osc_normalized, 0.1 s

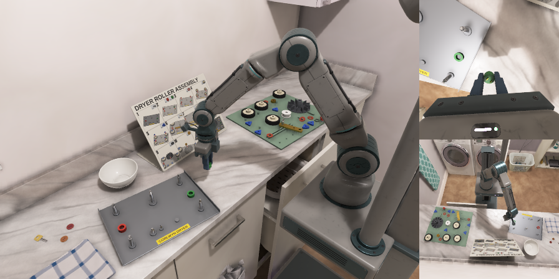R 484 244 102, 0 -1 -100, 39 -92 1, 23. Base. Camera -138 802 821, 60 -55 -59, -70 -72 -4

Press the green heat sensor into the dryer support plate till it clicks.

[-0.006, 0.146, -0.019, 0.007, -0.002, 0.084, 1.00, 0.000, 0.000, 0.000]
